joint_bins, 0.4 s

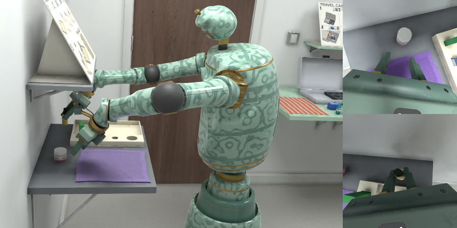R joints 81 13 -69 63 69 -65 38, 730 -38 79, 58 30 -76, 47 -88 1, 24. L joints 114 53 -123 106 76 -44 59, 601 251 69, 54 -21 -82, -35 -94 1, 49. Torso joints 249. Base. Camera 298 1506 679, -1 -94 -34, -100 -2 8

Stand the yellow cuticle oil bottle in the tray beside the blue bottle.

114 166 127 211 149 117 117 41 128 128 128 128 128 128 128 114 128 128 128 128
